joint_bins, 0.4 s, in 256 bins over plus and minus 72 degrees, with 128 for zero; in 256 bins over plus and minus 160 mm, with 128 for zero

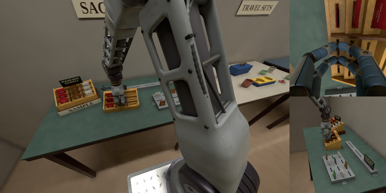R joints -23 29 110 0 39 28, 778 199 69, 2 1 -100, 99 -10 2, 1, tips 19 -8 146, 18 8 147, -18 8 147, -18 -8 147. Torso joints 370. Camera 306 168 527, 71 -20 -68, -27 -96 0

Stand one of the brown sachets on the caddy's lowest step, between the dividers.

128 128 128 128 128 128 24 128 122 128 128 133 128 128 134 128 128 122 128 128
